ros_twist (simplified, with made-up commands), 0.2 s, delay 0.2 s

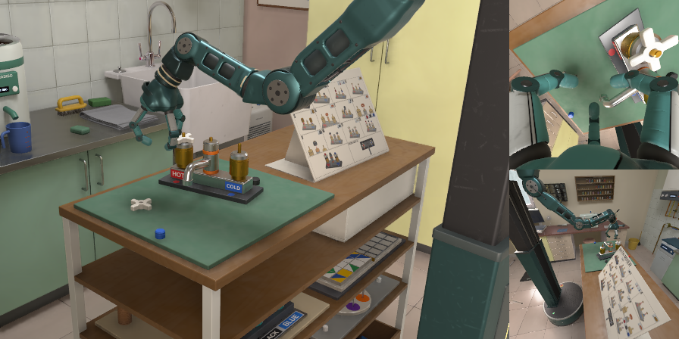R 628 128 141, 3 -2 -100, -71 -70 -1, 52, tips 0 -34 140, 30 17 139, -30 17 139. Base. Camera -417 900 568, 65 -68 -35, -71 -70 4

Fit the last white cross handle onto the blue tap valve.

twist: {linear: {x: -0.055, y: 0.128, z: -0.164}, angular: {x: 0.03, y: 0.07, z: 0.28}}
gripper: {position: 0.053}
thumb: {thumb_x: 0.000, thumb_y: 0.000, thumb_z: 0.000}
index: {index_x: 0.000, index_y: 0.000, index_z: 0.000}
middle: {middle_x: 0.000, middle_y: 0.000, middle_z: 0.000}
cmd_vel: {linear: {x: 0.000, y: 0.000}, angular: {z: 0.00}}
